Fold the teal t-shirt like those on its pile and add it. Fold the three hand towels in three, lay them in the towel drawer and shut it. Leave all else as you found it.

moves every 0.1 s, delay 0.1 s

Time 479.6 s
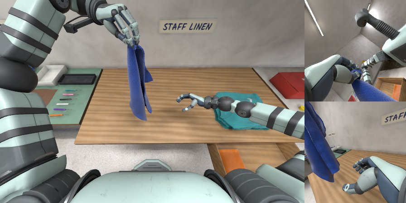C555 R539615327416547474470499595052t512507604i518572605m503572605r489573602e622562263 L486535323555573460441568543000t512460602i519453606m503451606r489459602e416541295 E500555

R486470505499507506500
R486470505499507506500
R486470504499507505500
R485470504499506505500
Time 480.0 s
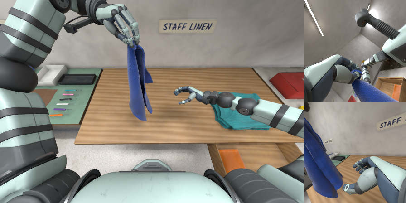C555 R532601330409539483481499598052t512507604i518572605m503572605r489573602e622560261 L486535323555573460441568543000t512460602i519453606m503451606r489459602e416541295 E500555

R485470505499506506500
R485470505499507506500
R485471505499507506500
R486471505499507505500
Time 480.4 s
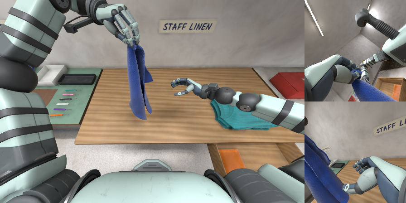C555 R527590333406531490489499599052t512507604i518572605m503572605r489573602e622557262 L486535323555573460441568543000t512460602i519453606m503451606r489459602e416541295 E500555

R487472504499506505500
R491482502
R496493499500501501500
R500499499
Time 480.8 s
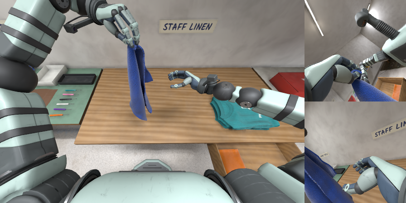C555 R523580335403526496496500600052t512507604i518572605m503572605r489573602e620553264 L486535323555573460441568543000t512460602i519453606m503451606r489459602e416541295 E500555

hold
hold
hold
hold
R498500499
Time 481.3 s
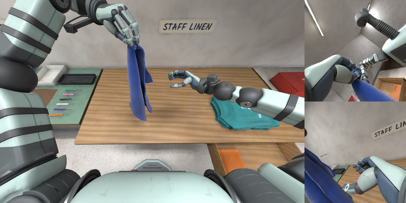C555 R523580335403526496496500600052t512507604i518572605m503572605r489573602e620553264 L486535323555573460441568543000t512460602i519453606m503451606r489459602e416541295 E500555

Re500502502
hold
R500499498
hold
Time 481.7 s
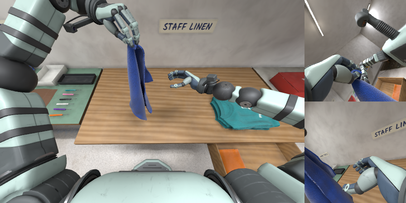C555 R522580335403526496496500600052t512507604i518572605m503572605r489573602e620554264 L486535323555573460441568543000t512460602i519453606m503451606r489459602e416541295 E500555

hold
hold
hold
R492497500500500499500t500502500i500498500m500498500r500498500
R485494500500500498500t501506500m500499500r500495500
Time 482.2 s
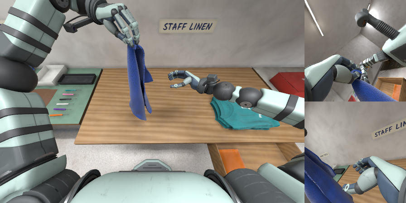C555 R522580335403526497496500600052t512507604i518572605m503572605r489573602e620554264 L486535323555573460441568543000t512460602i519453606m503451606r489459602e416541295 E500555

R481493500500500497500t501515499i500492500m500496500
R481493499500500497500t500503500i500498500m500498500r500499500
R482493499501500497500t500501500i500496500m500495500r500497500
R482493500501500497500t500504500i500496500m500498500r500494500
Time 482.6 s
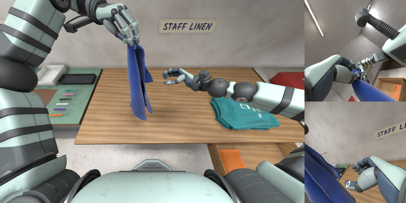C555 R515578335405530496496500600040t513516604i518567605m503568605r489569602e616548269 L486535323555573460441568543000t512460602i519453606m503451606r489459602e416541295 E500555

R482493500500500497500t501515498i500491499m500496500
R483494500500501497500t500501500i500498500m500498500r500499500
R485497499t500499500i500498500r500499500
R486501498t499493501i500502500m500498500
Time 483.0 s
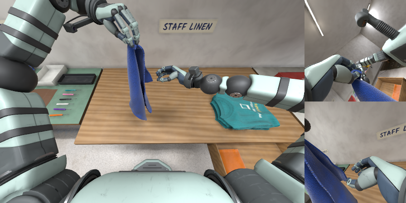C555 R507575336406534497497500600030t513520604i518561605m503565605r489564602e610541274 L486535323555573460441568543000t512460602i519453606m503451606r489459602e416541295 E500555

R487503498i500501500
R488503498
R488502498
R488503498
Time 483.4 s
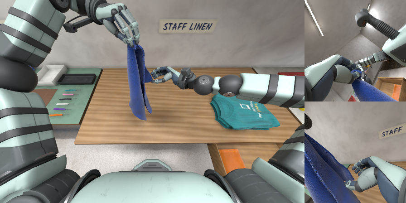C555 R502577336406534497497500600033t513517604i518562605m503563605r489563602e606540277 L486535323555573460441568543000t512460602i519453606m503451606r489459602e416541295 E500555

R488503498
R489502498
R493501498
R497500499
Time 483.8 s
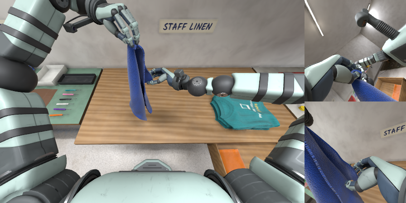C555 R497578335406534497497500600033t512517604i518562605m503563605r489563602e603539281 L486535323555573460441568543000t512460602i519453606m503451606r489459602e416541295 E500555

hold
hold
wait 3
Rt500501500i500499500r500498500
Rt500504500i500496500m500496500r500495500
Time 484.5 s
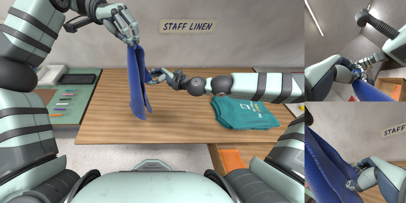C555 R497578336406534497497500600033t512517604i518562605m503563605r489563602e602539282 L486535323555573460441568543000t512460602i519453606m503451606r489459602e416541295 E500555

Ri500495500r500495500
Rt500504500m500496500
Ri500499500m501500500
Rt501510498i500495499m500498500
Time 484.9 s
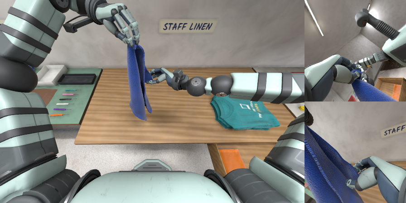C555 R497578336406534497497500600025t513521604i518558605m503559605r489558602e602539282 L486535323555573460441568543000t512460602i519453606m503451606r489459602e416541295 E500555

Rt500501500i500499500
Rt500505499i500497500
Rt499496501i500501500m500500501r500499500
Rt500501500i500498500m500497500r500495500
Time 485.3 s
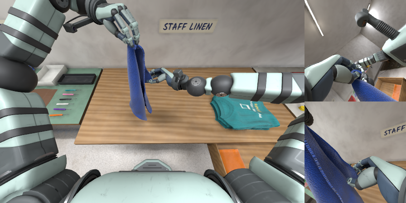C555 R497578336406534497497500600018t513526604i518555605m503557605r489557602e602539282 L486535323555573460441568543000t512460602i519453606m503451606r489459602e416541295 E500555

Rt500502501i500496500m500495500r500494500
Rm500495500
Rt500505499m500498500
Rt499500500i500501500
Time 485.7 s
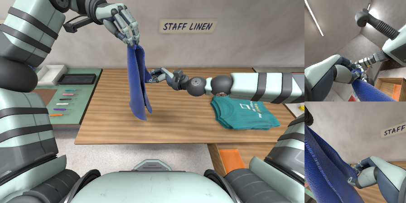C555 R497578336406534497497500600013t513527605i518552605m503553605r489552602e602539282 L486535323555573460441568543000t512460602i519453606m503451606r489459602e416541295 E500555

Rt500503499i500499500m500499500r500498500
Rt501510497i500494498m500496499r500495500
Rt500500501i500499500m500498500r500497500
Rt500501501i500497501m500495500r500495500
Rr500494500
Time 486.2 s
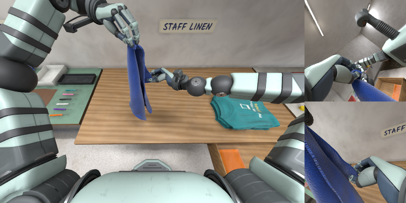C555 R497578336406534497497500600004t513533603i518549604m503550605r489548602e602539282 L486535323555573460441568543000t512460602i519453606m503451606r489459602e416541295 E500555

Rt500503500i500496500m500495500r500494500
Rt500504500i500494500m500495500r500494499
Rt500504500i500494500m500495500r501495499
Rt500506500i500493499m500494500
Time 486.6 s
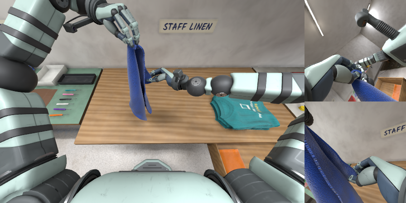C555 R497578336406534497497500600002t513531605i518546606m503545606r489541602e602539282 L486535323555573460441568543000t512460602i519453606m503451606r489459602e416541295 E500555

Rt500504499i500492497m500493499
Rt501511496i499492497m501495497
Rt502525490i498486494m501491495
Rt504535483i497482491m501489493
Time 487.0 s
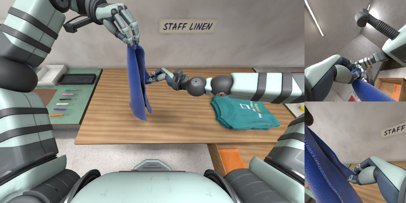C555 R497578336406534497497500600001t512529606i518542605m503543607r490538602e602539282 L486535323555573460441568543000t512460602i519453606m503451606r489459602e416541295 E500555

Rt505537482i498481490
hold
hold
R501499498500500499500i497480490
